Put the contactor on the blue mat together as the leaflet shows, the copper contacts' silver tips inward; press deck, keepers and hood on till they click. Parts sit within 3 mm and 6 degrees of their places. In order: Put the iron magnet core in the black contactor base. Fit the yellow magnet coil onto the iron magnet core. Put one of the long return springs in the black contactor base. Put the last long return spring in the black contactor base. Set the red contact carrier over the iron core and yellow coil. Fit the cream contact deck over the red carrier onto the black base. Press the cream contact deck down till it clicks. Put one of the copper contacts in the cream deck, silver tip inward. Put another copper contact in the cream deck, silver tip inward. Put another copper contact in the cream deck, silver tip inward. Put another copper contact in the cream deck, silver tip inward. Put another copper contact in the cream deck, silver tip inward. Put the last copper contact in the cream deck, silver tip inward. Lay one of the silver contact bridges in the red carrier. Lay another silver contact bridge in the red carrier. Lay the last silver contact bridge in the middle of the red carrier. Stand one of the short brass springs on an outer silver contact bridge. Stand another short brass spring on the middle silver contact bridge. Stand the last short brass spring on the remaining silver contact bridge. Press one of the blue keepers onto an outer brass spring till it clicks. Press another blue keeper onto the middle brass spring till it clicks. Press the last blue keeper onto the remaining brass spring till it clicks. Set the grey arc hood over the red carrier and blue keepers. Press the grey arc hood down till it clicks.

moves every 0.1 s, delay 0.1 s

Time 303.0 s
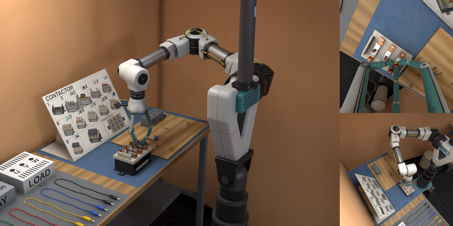C525 R471741699500600500543500590014t500486699i511507699m489506699e532650761

Ri502501500m498501500
R500497498t500497500i504502500m497502500
R500489498m497502500
R501479499i503502500m497502500e505487501
R505475502t500499500i501501500
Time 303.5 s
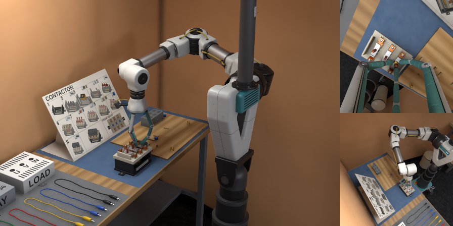C525 R471740699500600500543500590023t500482699i516509699m485509699e532650761

R512476505501501500500
R523488512
R534499518500502500500
R545512525
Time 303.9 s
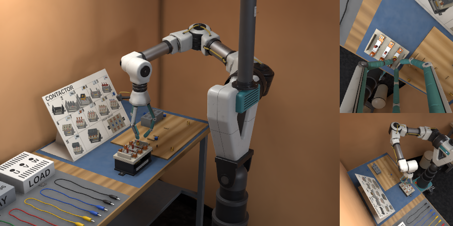C525 R475733701500600500544500590026t500481699i517510699m483510699e536645763

R553521530
R557526532500501500500
R557528532e563516523
R550530527e554515516
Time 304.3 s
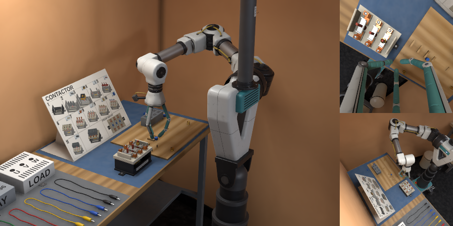C525 R491739711499600500545500589026t500481699i517510699m483510699e553649772

R541532522500502499500
R527532513
R515528507
R506518502
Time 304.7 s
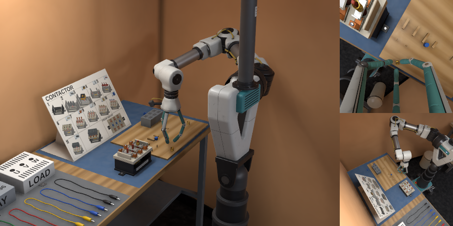C525 R507751720500600499547501588026t500481699i517510699m483510699e570655778

hold
R500502499
hold
hold
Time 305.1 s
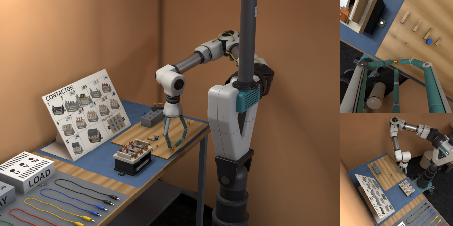C525 R507755721500600500547500588026t500481699i517510699m483510699e570656778

hold
R501506498
R501512497501501500500
R501514497
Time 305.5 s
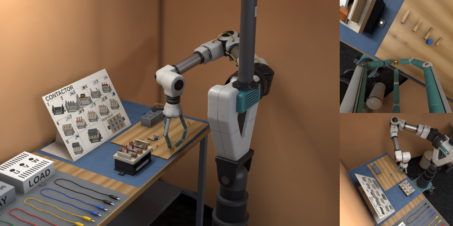C525 R507756721500600500547500588026t500481699i517510699m483510699e570657778

R501509498
R500504499
hold
R500500499
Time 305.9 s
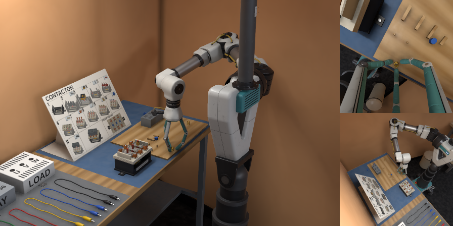C525 R508759721500600500548500588026t500481699i517510699m483510699e569659778

Rt500501500i498499500m502499500
Rt500504500i496498500m504498500
Ri496498500
Rt500504500i496498500m504498500
Rt500504500i496498500m504498500
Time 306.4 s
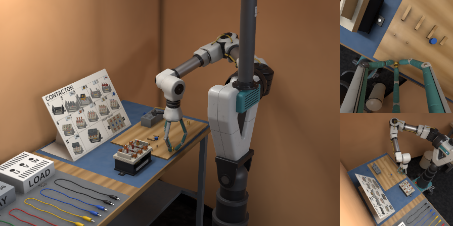C525 R508759721500600500548500588018t500484699i513508699m486508699e569659778

Ri496498500m504498500
Rt500504500i496497500m504498500
Rt500501500i497498499m503498499
Rt500505498i492495496m508495496
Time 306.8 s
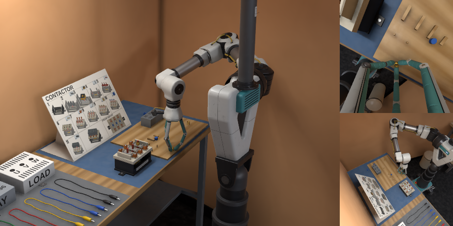C525 R508759721500600500548500588012t500488699i510506700m489506700e569659778

Rt500506498i491495496
hold
Ri492496497m507497498
hold
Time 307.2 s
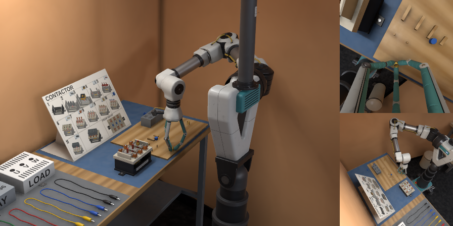C525 R508759721500600500548500588010t500488699i510506699m490505699e569659778

Rt500505498
hold
hold
R500486498
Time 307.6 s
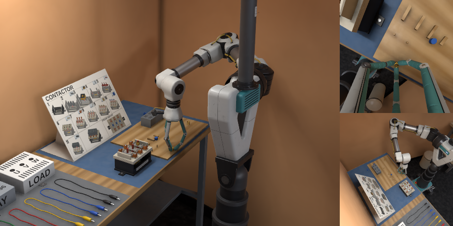C525 R508759721500600500548500588010t500488699i510506699m490506699e569659778

R498472497500499500500
R492459493e501479499
R484455487
R471458477
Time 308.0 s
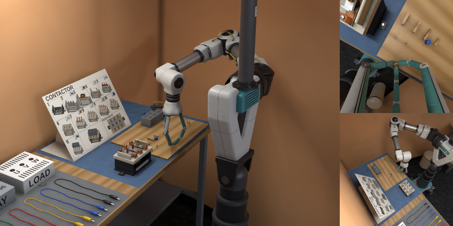C525 R506750720500600500547500588010t500488699i510506699m490506699e569655777

R459465469
R448470462
R441472457i493495497m508496497
R439473455e436484468
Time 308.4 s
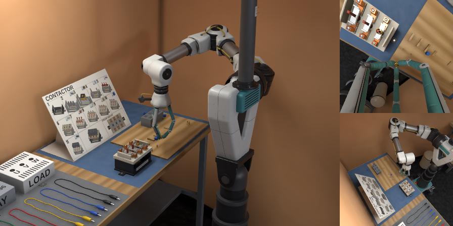C525 R492739710500600500547500588010t500488699i510506699m490506699e555649773

R441475455
R448482460500499501500
R457490467
R471504477
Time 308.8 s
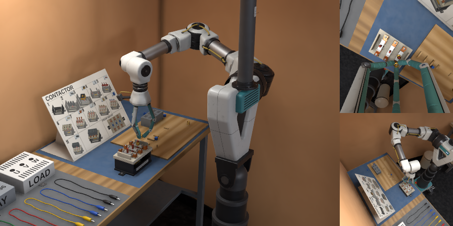C525 R473731695501600500547499588010t500488699i510506699m490506699e533644761

R483513486
R493513493
hold
R500502499
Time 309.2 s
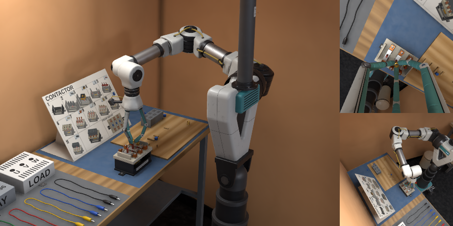C525 R467734691500600500546500589010t500488699i510506699m490506699e525646755

hold
hold
hold
R500502498
R500504498
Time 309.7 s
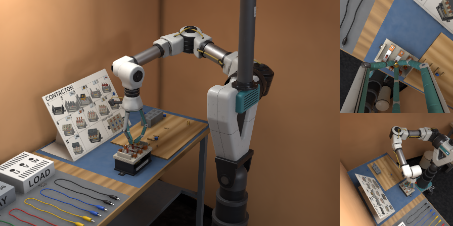C525 R467735691500600500546500589010t500488699i510506699m490506699e525646755

R500505499
R500504499
R501506499
R501508499
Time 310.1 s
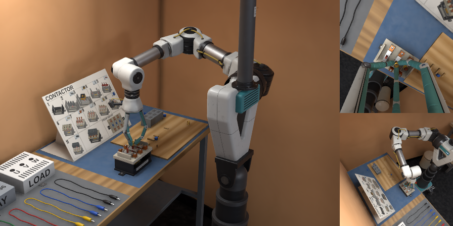C525 R467737691500600500546500589010t500488699i510506699m490506699e525647755

R500510498
R500510498
R500508498i492496497
hold
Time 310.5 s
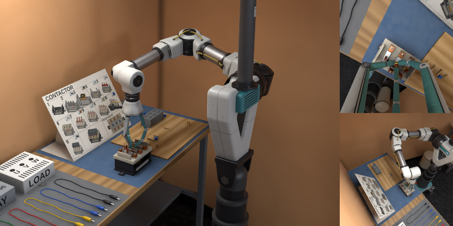C525 R467740691500600500546500589010t500488699i510506699m490506699e524649755

R500502499
hold
hold
hold
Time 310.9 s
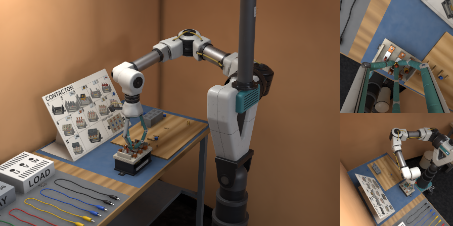C525 R466741691500600500546500589012t500487700i511506700m489506700e524650755

Rt500502500i496498499m504498499
Rt500500501i500500501m500500501
Rt500499500i501500500m499501500
Rt500498499i501501499m499501499
Rt500498499i502501499m498501499
Rt500498500
Rt500499500
hold
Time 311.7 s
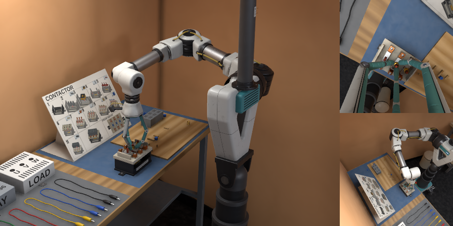C525 R466741691500600500546500589017t500485699i512507699m487507699e524650755

R501492498t500497500i504502500m497502500
R501480499500501500500
R503471503500504500500t500497501m497502501
R508468510500509500500
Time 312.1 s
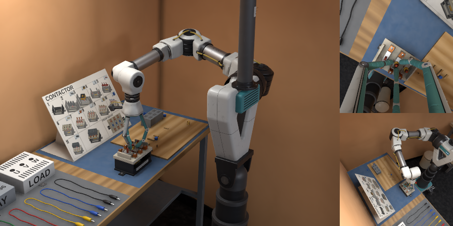C525 R467739691500600500546500589022t500483699i515509699m485509699e525649755

R517477524500513500500e528485517
R527490540500515500500
R535502553500515499500
R541509562500516499500
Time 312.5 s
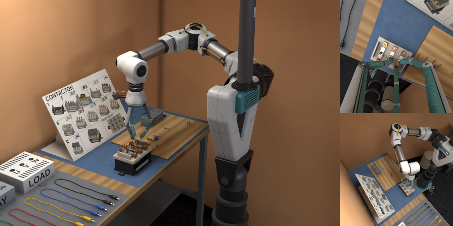C525 R471731698499600500557500582025t500481700i516509699m483510700e533644761

R544513566500516499500
R545515568501516500500e573511530
R546515567501515500500e574511524
R545515567501515500500e574510518
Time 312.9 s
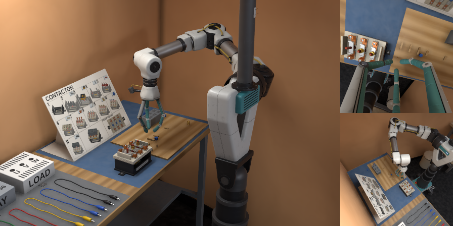C525 R485735720500600500572500570025t500481700i516509699m483510700e555647773

R546516567500515499500
R545516568500516499500
R545515568500516499500
R546515567501516499500
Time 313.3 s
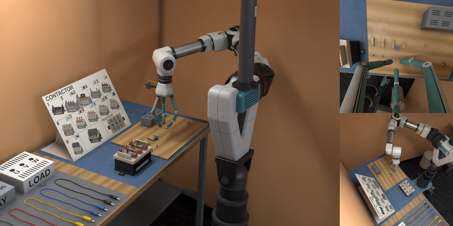C525 R500741744500600499583501556025t500481700i516509699m483510700e581651778

R546515567501516499500e561514496
R545515567501516500500e555511493
R542514564501515500500
R539514558501515500500
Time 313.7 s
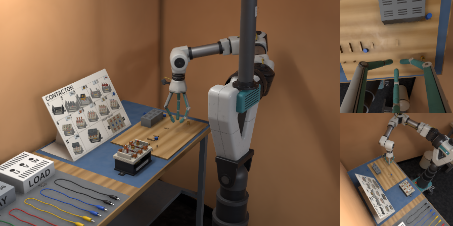C525 R515746768500600499592500539025t500481700i516509699m483510700e602656778

R532515547501515500500
R523517533501516499500
R513515518501513499500
R506509508
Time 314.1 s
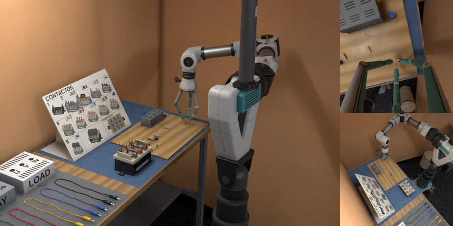C525 R527752785500600499598500522025t500481700i516509699m483510700e613660775

hold
hold
hold
hold
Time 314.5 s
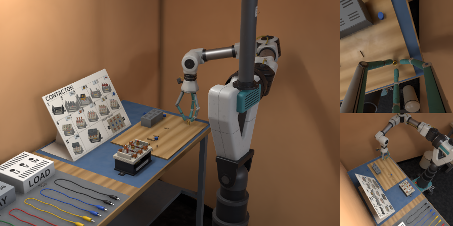C525 R528755788501600500599499515025t500481700i516509699m483510700e614661775

hold
hold
R499498498
hold
R499498498
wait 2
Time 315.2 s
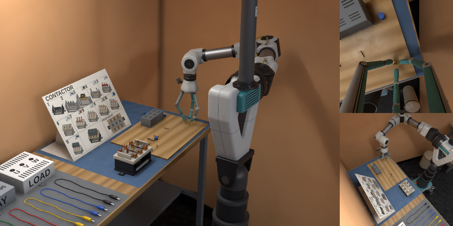C525 R528755788501600500599499515025t500481700i516509699m483510700e613661775

R499500497500501501500
R499503495
R499507495
R500510497
R500509498
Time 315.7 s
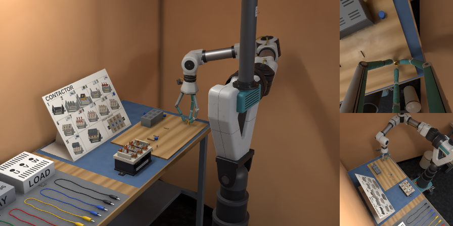C525 R528756787500600500599500515025t500481700i516509699m483510700e613661775

R500507499
hold
R500501498
hold
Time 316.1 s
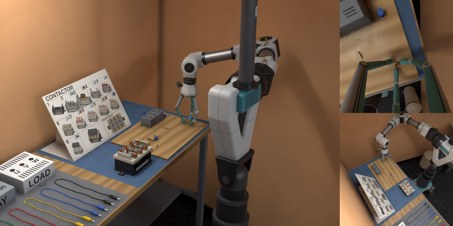C525 R528759787500600500599500515025t500481700i516509699m483510700e613662776

Rt500503500i499499501m503498500
Rt500505500i497498501m505497500
Rt500505500i496498500m505497500
Rt500505500i495497500m505497500
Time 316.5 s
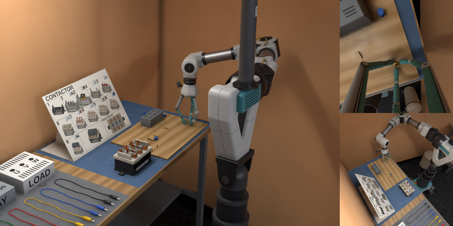C525 R528759787500600500599500515018t500485700i514508700m487508700e613662776

Rt500505500i495497500m505497500
Rt500505500i495497500m505497500
Rt500503499i496498498m504498498
Rt500506497i491495496m509495496
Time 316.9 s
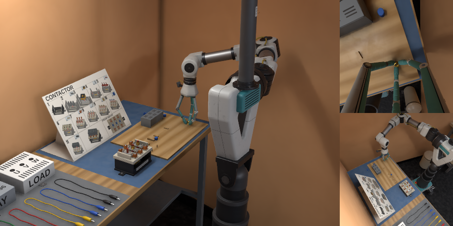C525 R528759787500600500599500515011t500489700i511506701m490506701e613662776

Rt500507496i490494495m510495495
Rt500506497m509495496
Rt500506498i491495496
hold
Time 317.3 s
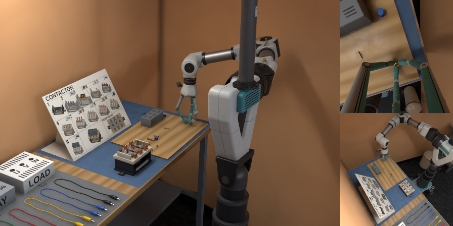C525 R528759787500600500599500515010t500489698i511506699m491505699e613662776

Rm508496497
hold
hold
R498491495
R494483489
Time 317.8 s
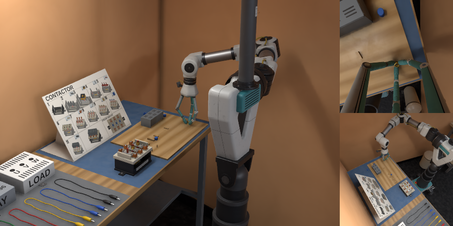C525 R528759787500600500599500515010t500489699i511506699m491505699e613662776

R484478475500501500500
R475479460e481492505
R466480447e469490507
R461480439e461486508
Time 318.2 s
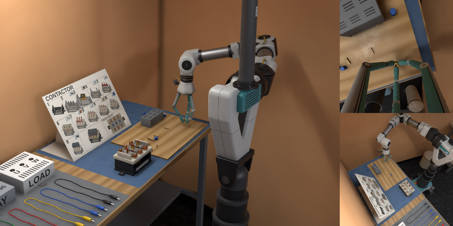C525 R522753778500600500599500514010t500489699i511506699m491505699e610660776

R460480435500501500500
R459481434
R459481435
R459481434499501500500
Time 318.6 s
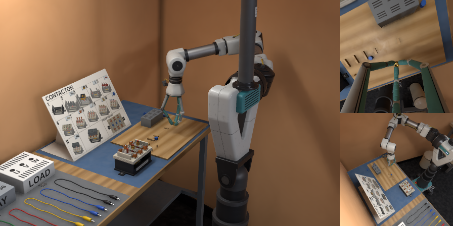C525 R508746757500600501599500513010t500489699i511506699m491505699e595655779

R459481434e439486497
R459481434e437485492
R459480434500501500500e436484488
R459481434e436486484
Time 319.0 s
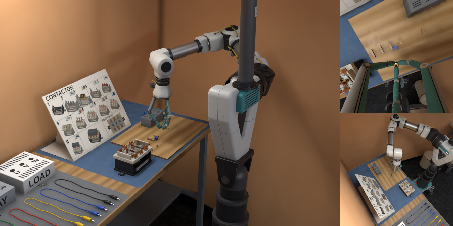C525 R493740732500600500599500512010t500489699i511506699m491505699e567649776

R459481434e436486479
R459480435
R459480434500501501500
R460481434
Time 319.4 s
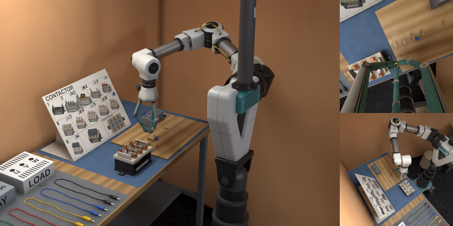C525 R480734713500600501599500511010t500489699i511506699m491505699e549645770

R461482436
R463484440499501500500
R468493449
R475502459
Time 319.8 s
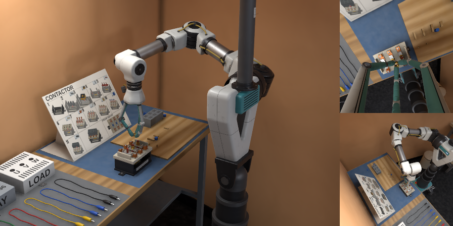C525 R467728692500600500599500510010t500489699i511506699m491505699e529642757

R484514473500501501500t500505499i490495496m509497497e478506482
R491519484e487509491
R497516493500501501500e494505495
R500510497e498505499
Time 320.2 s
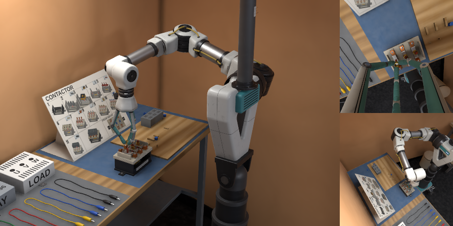C525 R462733683500600500600500509010t500489699i511506699m491506699e519643749

Re500502500
hold
hold
hold
hold
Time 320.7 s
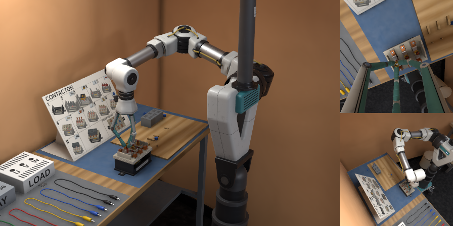C525 R462734682500600500600500509010t500489699i511506699m491506699e518644748

hold
hold
R500500499
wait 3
R501500498m508496497
R501501497
R501502497
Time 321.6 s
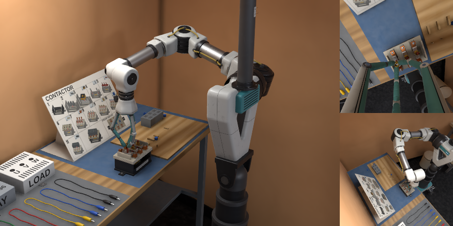C525 R462735683500600500600500509010t500489699i511506699m491506699e518644748

R501503498
R501503498
R500504499
R500506499
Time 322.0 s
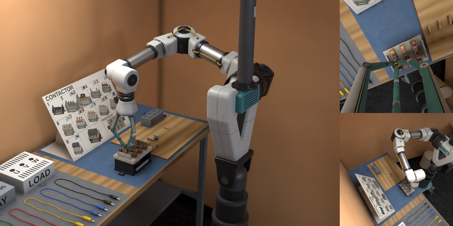C525 R462736682500600500600500509010t500489699i511506699m491505699e518645748

R500508499
R501510498
R500510498
R500508498
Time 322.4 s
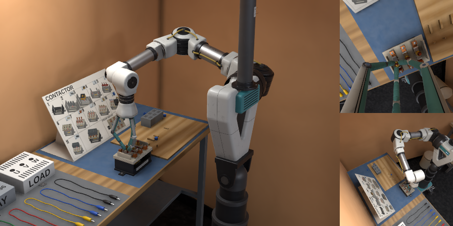C525 R462739682500600500600500509010t500489699i511506699m491505699e518646748

R500505499
R500502499
hold
hold
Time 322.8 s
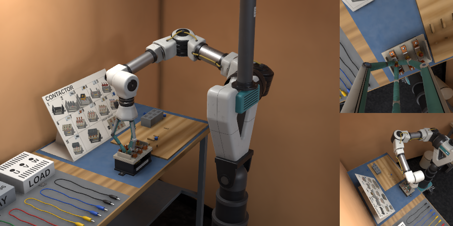C525 R462741682500600500600500509010t500489699i511506699m491505699e517648748

Rt500504499i492497498m506497498
Rt500501499i497499499m502499499
Rt500499500i501500500m499500500
Rt500499500i501500500m499501500
Rt500498500i502501500m499501500
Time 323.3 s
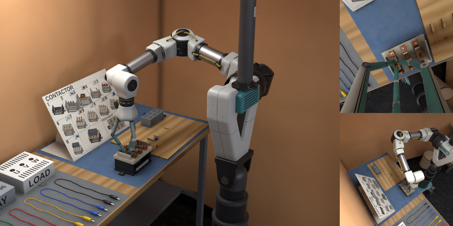C525 R462741682500600500600500509013t500488699i513507700m489506699e517648748

Rt500497500i502501500m498501500
hold
Ri500501500m498501500
R501497498t500497500i501501500m497502500
R501486499t500495500i503502500m495503500
R501474500500501500500
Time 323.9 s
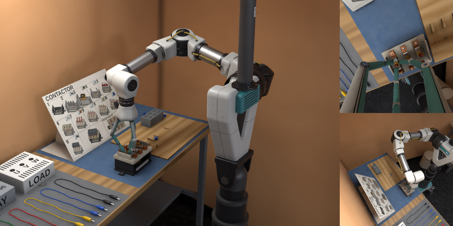C525 R462741682500600500600500509020t500483699i515508700m486508699e517648748

R503466506500504500500
R507467514500508500500
R513477528500510500500
R520490542500511500500
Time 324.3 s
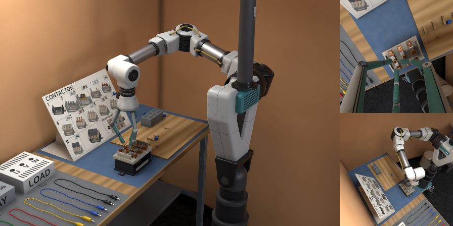C525 R464730687499600500600501502027t500480699i517510700m483510700e523642752

R526502556500511499500
R530510565500511499500e553505538
R532515570500511499500
R533516571501511500500
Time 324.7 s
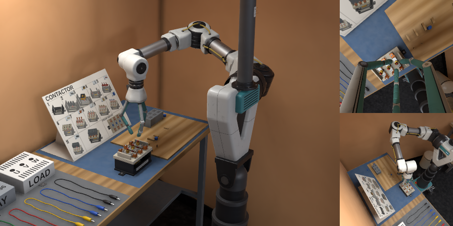C525 R471731705500600500600500490027t500480699i517510700m483510700e534643761

R533516571501511500500
R533517570501511500500
R531518565501511499500
R527521557501510499500e546512515
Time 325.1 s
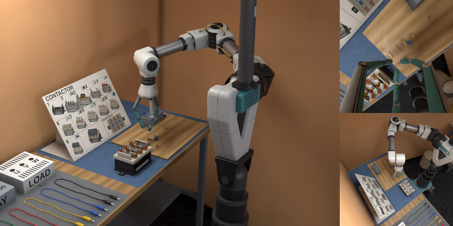C525 R484738732500600500597500476027t500480699i517510700m483510700e560648774

R521528544500510500500
R514535531500511500500
R509538517501511500500
R504534507501510500500
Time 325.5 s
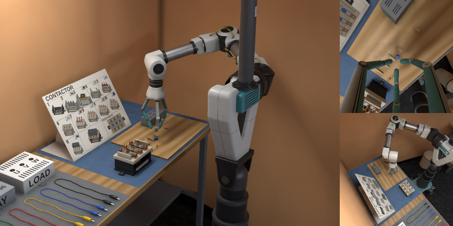C525 R489747745500600499594500465027t500480699i517510700m483510700e568651777

R501522501501507500500
R500510499
hold
hold
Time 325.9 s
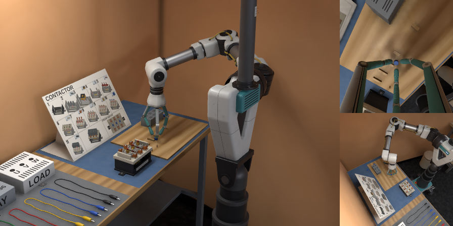C525 R490755746500600500591500458027t500480699i517510700m483510700e568656777

hold
R500506498
R500512498
R500513498
R500509498
